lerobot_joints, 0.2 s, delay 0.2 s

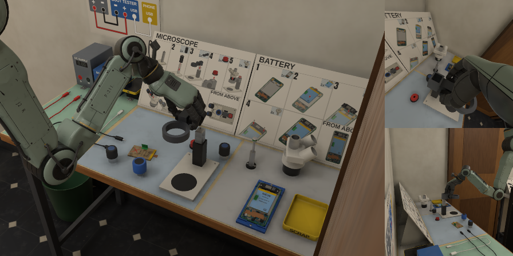R joints 0 6 124 -33 -103 65, 556 -99 207, 26 7 -96, 25 -97 0, 50, tips 20 22 149, 27 91 150, 5 91 150, -16 90 146. Torso joints 780. Base. Camera -184 -715 863, 63 50 -59, 63 -77 1
{"j1.pos": -0.1, "j2.pos": 6.4, "j3.pos": 123.9, "j4.pos": -33.0, "j5.pos": -103.1, "j6.pos": 65.3, "grip.pos": 43, "thumb_x.pos": 20.2, "thumb_y.pos": 21.9, "thumb_z.pos": 148.6, "index_x.pos": 27.4, "index_y.pos": 90.6, "index_z.pos": 149.8, "middle_x.pos": 5.2, "middle_y.pos": 90.5, "middle_z.pos": 149.5, "ring_x.pos": -16.2, "ring_y.pos": 90.4, "ring_z.pos": 145.8, "t1.pos": 779.7, "forward.pos": 0.0, "left.pos": 0.0, "turn_left.pos": 0.0}

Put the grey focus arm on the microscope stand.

{"j1.pos": 4.3, "j2.pos": 6.1, "j3.pos": 122.6, "j4.pos": -32.6, "j5.pos": -101.4, "j6.pos": 64.9, "grip.pos": 30, "thumb_x.pos": 22.3, "thumb_y.pos": 60.0, "thumb_z.pos": 137.4, "index_x.pos": 27.2, "index_y.pos": 68.2, "index_z.pos": 144.8, "middle_x.pos": 6.0, "middle_y.pos": 78.4, "middle_z.pos": 146.4, "ring_x.pos": -16.2, "ring_y.pos": 85.2, "ring_z.pos": 144.8, "t1.pos": 779.8, "forward.pos": 0.0, "left.pos": 0.0, "turn_left.pos": 0.0}
